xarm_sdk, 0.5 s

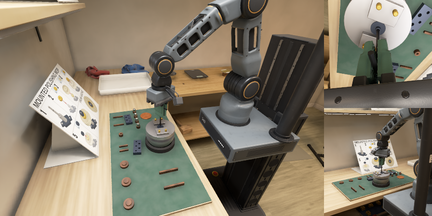R 426 44 170, 0 1 -100, 86 52 0, 5. Base. Camera 552 580 526, -20 -83 -52, -97 22 2
arm.set_servo_cartesian([426.0, 44.1, 170.2, 180.0, -0.5, 121.1])
arm.set_gripper_position(42)
base.move(0.0, 0.0, 0.0)

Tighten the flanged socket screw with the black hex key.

arm.set_servo_cartesian([426.4, 44.4, 167.5, 180.5, -0.4, 61.0])
arm.set_gripper_position(0)
base.move(0.1, 0.0, 0.0)
